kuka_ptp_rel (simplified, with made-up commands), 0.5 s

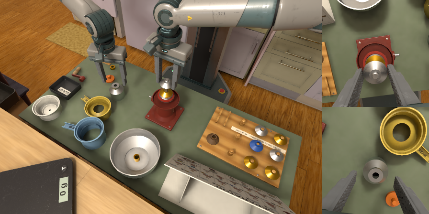R joints 93 39 -98 111 -90 83 -128, 562 -172 92, 0 0 -100, 35 -94 0, 76. L joints 112 23 -106 109 107 -77 81, 541 60 193, 0 0 -100, 0 -100 0, 50. Torso joints 536. Base. Camera 970 275 716, -51 -28 -82, -50 87 2

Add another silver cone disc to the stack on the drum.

L: PTP_REL {A1 -2.60, A2 -0.52, A3 -2.51, A4 0.71, A5 -3.51, A6 3.03, A7 1.30}
L: GRIP(43.6)
